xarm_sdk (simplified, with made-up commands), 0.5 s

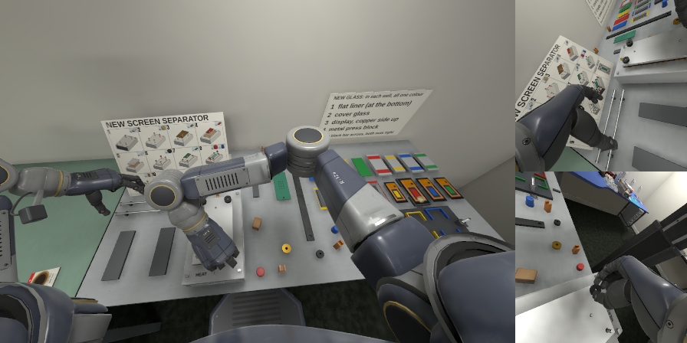R 232 66 127, -1 0 -100, -76 -66 0, 10, tips 15 34 125, 24 59 125, 7 58 124, -10 40 66, -22 39 60. L 393 360 172, 0 0 -100, -65 76 0, 86, tips 15 4 125, 23 -97 126, 7 -97 125, -10 -40 66, -22 -39 60. Base. Head -6 52. Camera 107 -6 623, 62 -6 -78, -10 -99 0
right.set_servo_cartesian([231.7, 66.1, 127.1, 179.8, 0.2, -49.0])
right.set_gripper_position(86)
right.move_thumb(15.3, 33.9, 124.8)
right.move_index(24.3, 59.2, 125.4)
right.move_middle(6.5, 58.1, 123.8)
right.move_ring(-9.9, 40.0, 65.8)
right.move_little(-21.7, 39.2, 60.0)
left.set_servo_cartesian([392.5, 359.8, 172.3, -179.9, -0.2, -139.8])
left.set_gripper_position(765)
left.move_thumb(15.3, 4.2, 124.7)
left.move_index(23.3, -97.2, 125.7)
left.move_middle(6.8, -97.2, 125.3)
left.move_ring(-9.8, -40.1, 66.4)
left.move_little(-21.6, -39.1, 59.9)
base.move(0.0, 0.0, 0.0)
head.move(-5.8, 51.6)

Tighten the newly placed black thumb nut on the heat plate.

right.set_servo_cartesian([233.9, 65.9, 121.5, 180.1, 0.1, -112.7])
right.set_gripper_position(79)
right.move_thumb(15.2, 35.8, 124.1)
right.move_index(23.3, 58.2, 125.4)
right.move_middle(6.5, 60.0, 125.9)
right.move_ring(-9.9, 40.0, 65.6)
right.move_little(-21.6, 39.2, 60.1)
left.set_servo_cartesian([393.1, 360.1, 172.3, -180.0, -0.2, -139.8])
left.set_gripper_position(761)
left.move_thumb(15.4, 4.1, 124.7)
left.move_index(23.3, -97.3, 125.7)
left.move_middle(6.9, -96.5, 125.2)
left.move_ring(-9.9, -40.1, 66.5)
left.move_little(-21.4, -39.1, 60.0)
base.move(0.0, 0.1, 0.0)
